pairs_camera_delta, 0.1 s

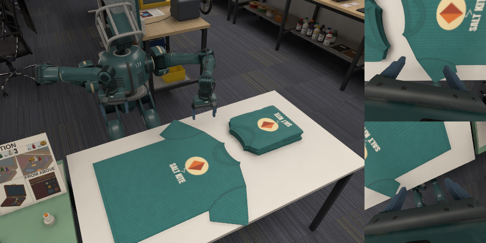R -320 -46 1278, 1 75 66, -98 14 -14, 97. L 112 -30 1380, 1 75 66, -98 14 -15, 97. Base. Camera 1084, -1 -75 -66

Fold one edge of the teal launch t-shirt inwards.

R: position x=-11 y=+32 z=+1 rotation rx=+0.1 ry=+6.4 rz=+5.6 grip=-4 | L: position x=+5 y=+10 z=+11 rotation rx=+0.1 ry=+6.4 rz=+5.6 grip=-4 | base forward=+0 left=+0 turn_left=+0.0
